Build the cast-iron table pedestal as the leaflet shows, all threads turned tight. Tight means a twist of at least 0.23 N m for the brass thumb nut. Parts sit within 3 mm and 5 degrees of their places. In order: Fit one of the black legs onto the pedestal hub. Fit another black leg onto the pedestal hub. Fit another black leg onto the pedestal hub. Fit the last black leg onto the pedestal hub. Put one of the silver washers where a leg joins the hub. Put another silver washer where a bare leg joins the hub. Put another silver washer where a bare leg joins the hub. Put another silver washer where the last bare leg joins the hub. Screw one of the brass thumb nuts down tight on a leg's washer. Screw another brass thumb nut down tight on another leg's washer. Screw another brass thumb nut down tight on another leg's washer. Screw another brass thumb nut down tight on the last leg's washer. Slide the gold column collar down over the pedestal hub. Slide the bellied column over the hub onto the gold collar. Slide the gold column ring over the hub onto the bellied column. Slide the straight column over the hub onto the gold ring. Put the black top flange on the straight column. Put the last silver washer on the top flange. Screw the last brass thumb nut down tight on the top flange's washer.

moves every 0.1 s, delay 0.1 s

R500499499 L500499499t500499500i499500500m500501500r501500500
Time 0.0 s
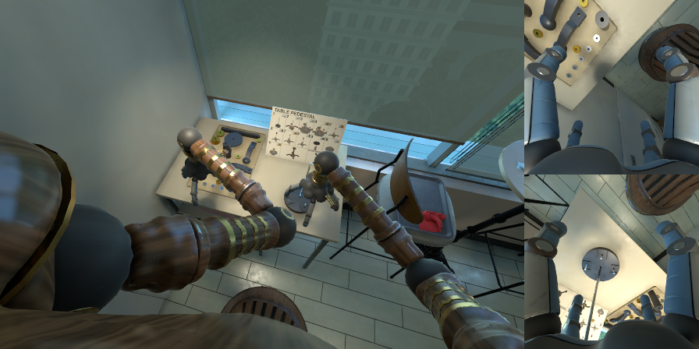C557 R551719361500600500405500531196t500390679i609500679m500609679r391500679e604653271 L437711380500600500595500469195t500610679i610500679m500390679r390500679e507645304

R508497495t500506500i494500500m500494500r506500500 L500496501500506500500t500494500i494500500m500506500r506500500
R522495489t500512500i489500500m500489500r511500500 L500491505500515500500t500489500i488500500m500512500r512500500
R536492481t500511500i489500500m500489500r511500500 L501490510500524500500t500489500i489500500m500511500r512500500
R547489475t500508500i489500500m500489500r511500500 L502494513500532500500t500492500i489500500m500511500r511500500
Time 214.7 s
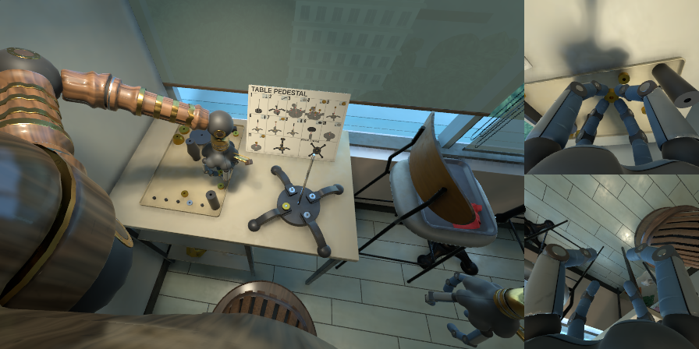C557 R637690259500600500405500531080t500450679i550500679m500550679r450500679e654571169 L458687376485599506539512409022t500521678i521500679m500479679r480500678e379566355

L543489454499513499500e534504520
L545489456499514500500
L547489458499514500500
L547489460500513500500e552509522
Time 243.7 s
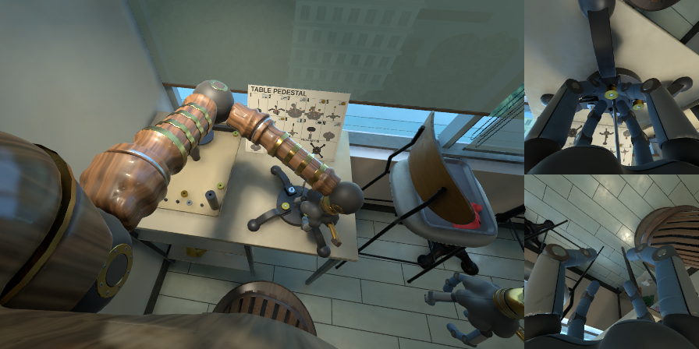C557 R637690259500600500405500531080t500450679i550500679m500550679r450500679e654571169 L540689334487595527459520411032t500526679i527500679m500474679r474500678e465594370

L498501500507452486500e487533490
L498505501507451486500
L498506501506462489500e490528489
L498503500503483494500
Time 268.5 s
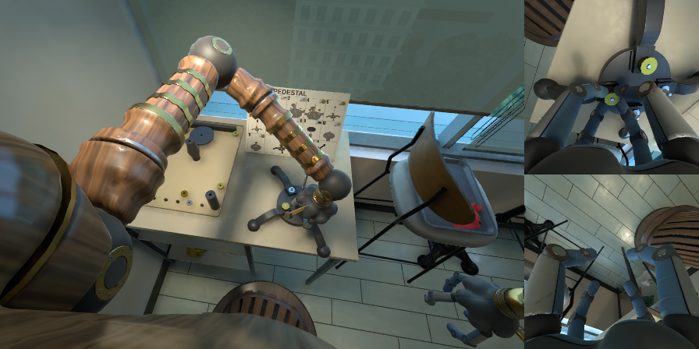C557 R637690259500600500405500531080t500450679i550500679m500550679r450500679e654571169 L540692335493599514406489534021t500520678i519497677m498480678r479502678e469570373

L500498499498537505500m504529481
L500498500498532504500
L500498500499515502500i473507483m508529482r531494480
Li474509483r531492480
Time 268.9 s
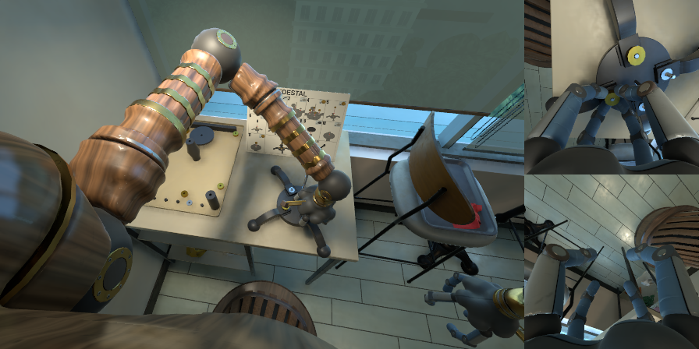C557 R637690259500600500405500531080t500450679i550500679m500550679r450500679e654571169 L540693335493599514425486565021t500520679i518495677m494480678r479504678e472565373

Li474511483m511528482r531491480
hold
Lt499477486i474512483m512528482r532490480
hold
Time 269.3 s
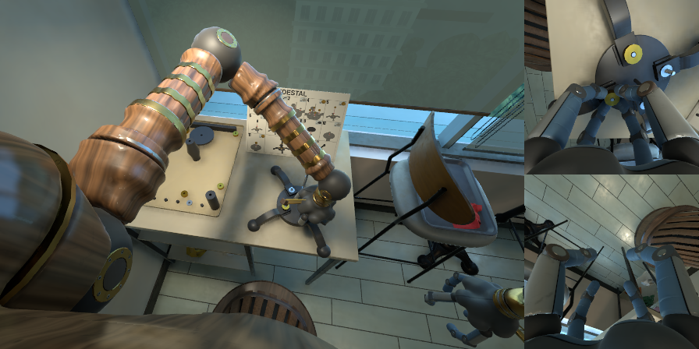C557 R637690259500600500405500531080t500450679i550500679m500550679r450500679e654571169 L540693335493599514427485567021t500521679i518495677m495480678r479504678e472565373

Lt499476486i474513483m512528482r531489480
hold
Lt499476486i473513483m512528482r531488480
hold
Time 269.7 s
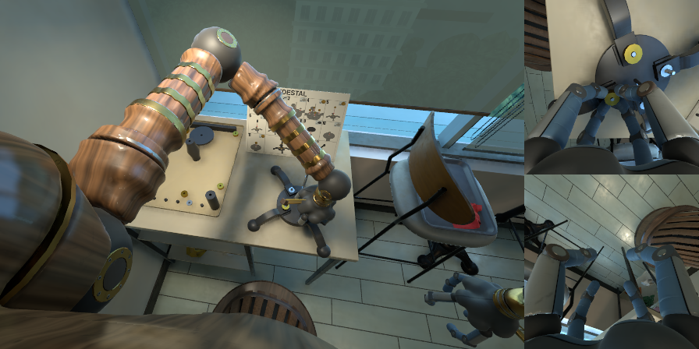C557 R637690259500600500405500531080t500450679i550500679m500550679r450500679e654571169 L540693335493599514427486567021t500521679i519496678m496480678r479503678e472565373

Lt499478487i474508484m507527483r530493481
Lt500490495i488504494m504512494r514496493
Lt500501500i500499500m499500500r500501500
Lt500501500i501500500m500499500r499500500
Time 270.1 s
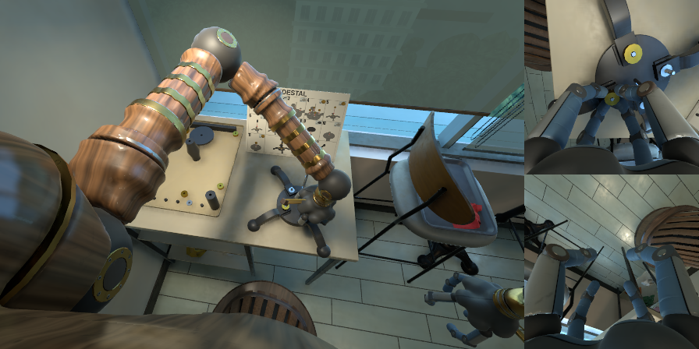C557 R637690259500600500405500531080t500450679i550500679m500550679r450500679e654571169 L540692335493599514427485567022t500521679i520496678m496479678r479503679e472565373

Lt500501500i501500500m500499500r499500500
Lt500501499i501501499m500498499r498499499
Lt500503499i503501499m500496500r496499500
Lt500506499i507503499m502494500r494498500
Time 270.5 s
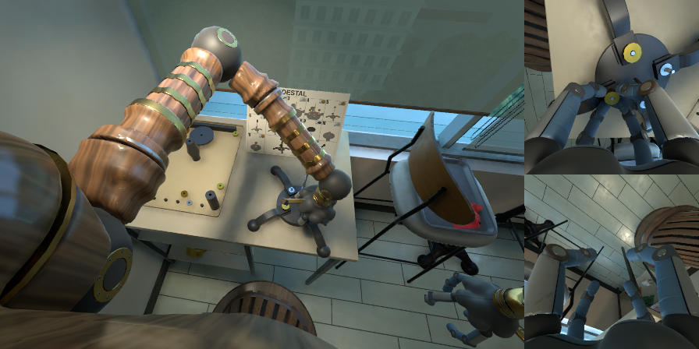C557 R637690259500600500405500531080t500450679i550500679m500550679r450500679e654571169 L540692335493599514428485568028t500524679i522495678m496477678r476504679e472565373

Li507504500m503495501r495498500
Lt500502500i504503501m503497501r497498500
L499499499r499498500
L500490496501500500500m502499500
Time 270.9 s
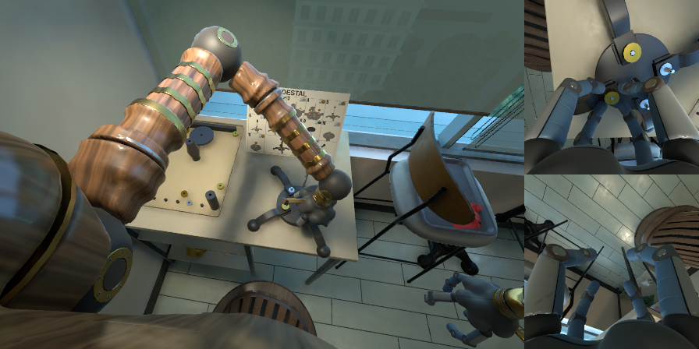C557 R637690259500600500405500531080t500450679i550500679m500550679r450500679e654571169 L540692335493599514428485568038t500529679i529499678m498472679r471501679e472565373

Re501501502 L503478491502500500500e510485497
L507467482506500502500i500501500e526477492
L510460473511500506500e546473484
L504462478509501506500e534475487
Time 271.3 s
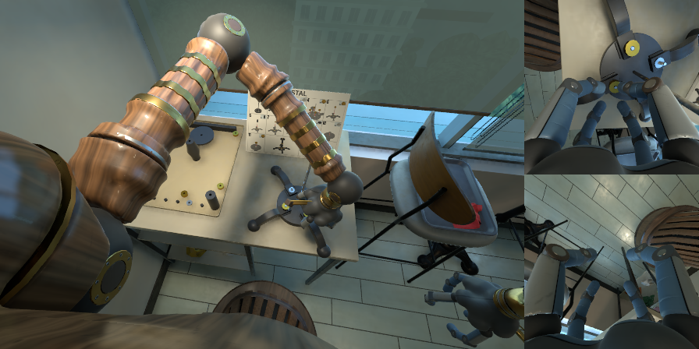C557 R637690259500600500405500531080t500450679i550500679m500550679r450500679e654571168 L542681330491597521428479567038t500529679i529500679m500471679r471500679e477558371

L490469492503503503500e504477496
L467477508498505502500e472477507
L447485517495508503500e447479515
L436492519493511503500e436481514
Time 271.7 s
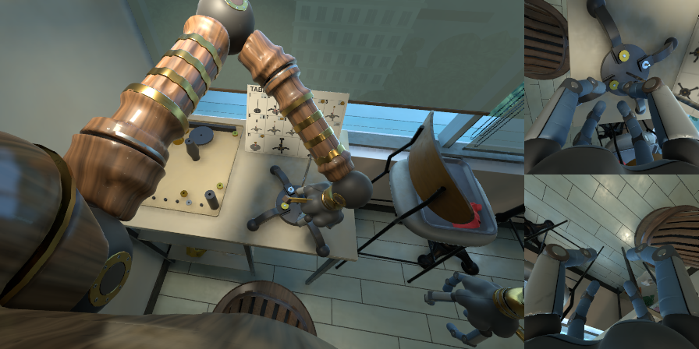C557 R636690260500600500405500531080t500450679i550500679m500550679r450500679e653571169 L534669329488596525434473570038t500529679i529500679m500471679r471500679e479547370

L435496518492511503500e432480510
L437497517493511503500e432480505
L438498517493511503500e431480500
L437499518493511502500e432478493
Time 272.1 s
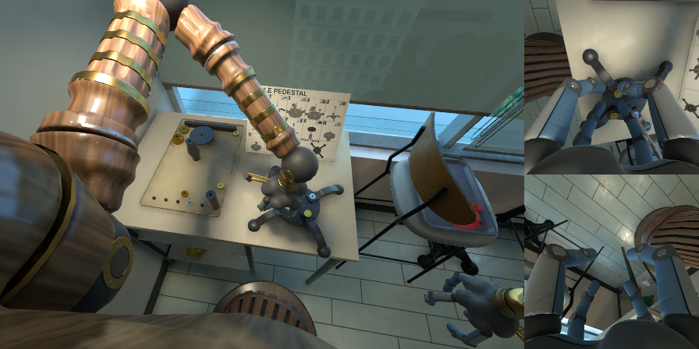C557 R637690259500600500405500531080t500450679i550500679m500550679r450500679e654571168 L507667336488598516449480583038t500529679i529500679m500471679r471500679e450538373

L436500519493511502500e433476488
L435500518493511502500e435476483
L436500518493511501500e441476478
L436502518493512501500e447477475
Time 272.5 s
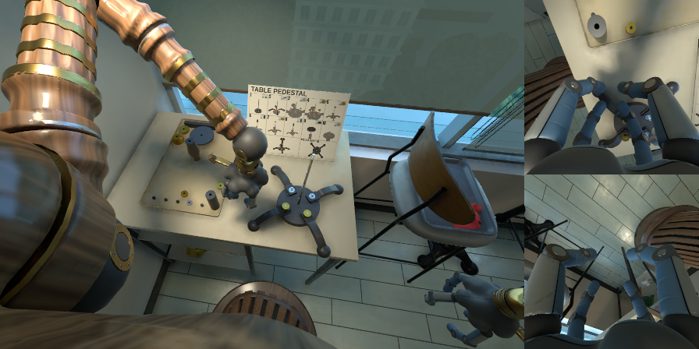C557 R637690259500600500405500531080t500450679i550500679m500550679r450500679e654571169 L479667345488599507464489593038t500529679i529500679m500471679r471500679e419528368

L436504518493512501500e453479474
L437506518493511501500e459483474
L437508518493511501500e464487476
L439512518494511500500
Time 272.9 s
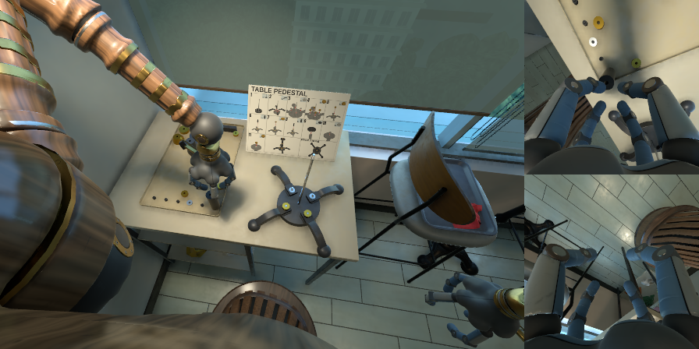C557 R637690259500600500405500531080t500450679i550500679m500550679r450500679e654571169 L451669353487599498481499598038t500529679i529500679m500471679r471500679e397519357

L443516517494511500500e456513479
L446521515494510500500e442537475
L448526514495509500500e437554470
L458529511496507500500e447559472
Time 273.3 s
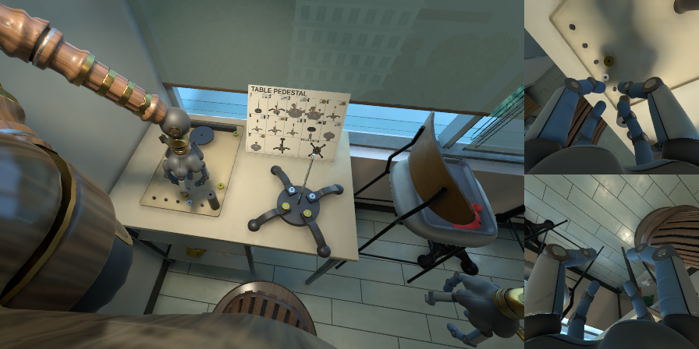C557 R637690259500600500405500531080t500450679i550500679m500550679r450500679e654571169 L427678360487599491497509600038t500529679i529500679m500471679r471500679e377525346

L475530506498505500500e463557479
L489523503500503500500e480543488
L498510501e493520496
Le498505499
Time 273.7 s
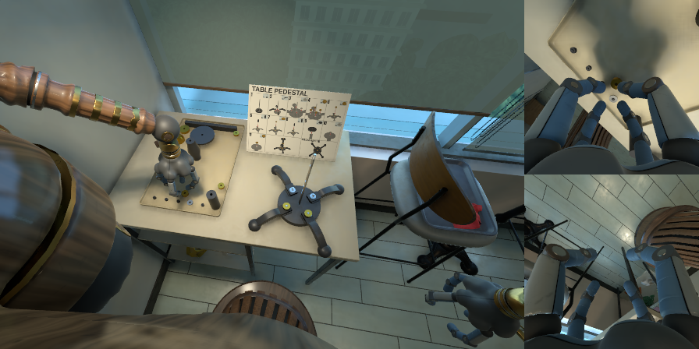C557 R638690259500600500405500531080t500450679i550500679m500550679r450500679e655571169 L417689363488598488503513599038t500529679i529500679m500471679r471500679e360547336

hold
hold
hold
hold
